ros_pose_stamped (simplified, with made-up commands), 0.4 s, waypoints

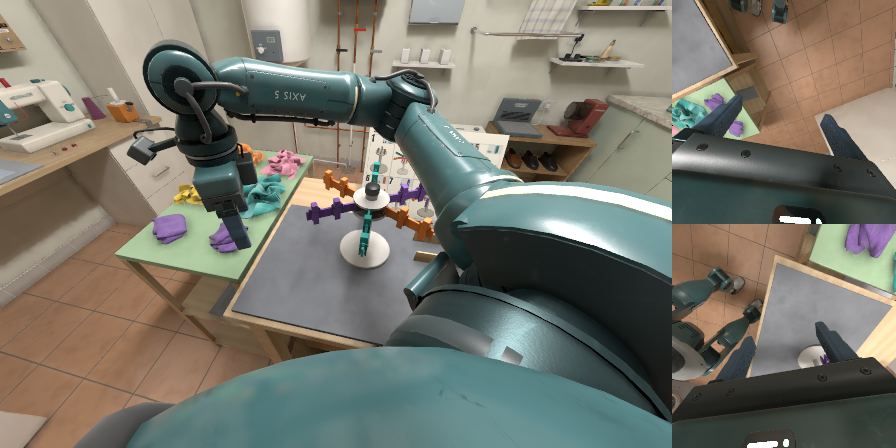R 403 -121 280, 0 0 -100, 92 -40 0, 84. L 387 228 506, 0 0 -100, 0 100 0, 110. Base. Head -42 44. Camera 91 -55 542, 54 -48 -69, -67 -74 0
right_pose: {position: {x: 0.4034, y: -0.1205, z: 0.2801}, orientation: {x: 0.836, y: 0.549, z: -0.002, w: 0.001}}
right_gripper: {position: 0.0841}
left_pose: {position: {x: 0.3870, y: 0.2281, z: 0.5064}, orientation: {x: 0.000, y: -1.000, z: 0.000, w: 0.000}}
left_gripper: {position: 0.1100}
base: {forward: 0.0000, left: 0.0000, turn_left: 0.000}
head: {pan: -0.732, tilt: 0.768}

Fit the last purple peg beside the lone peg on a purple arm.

right_pose: {position: {x: 0.4000, y: -0.0847, z: 0.2751}, orientation: {x: 0.836, y: 0.548, z: 0.001, w: -0.002}}
right_gripper: {position: 0.1096}
left_pose: {position: {x: 0.3868, y: 0.2283, z: 0.5063}, orientation: {x: 0.000, y: -1.000, z: 0.000, w: 0.000}}
base: {forward: 0.0001, left: 0.0001, turn_left: 0.000}
head: {pan: -0.729, tilt: 0.767}
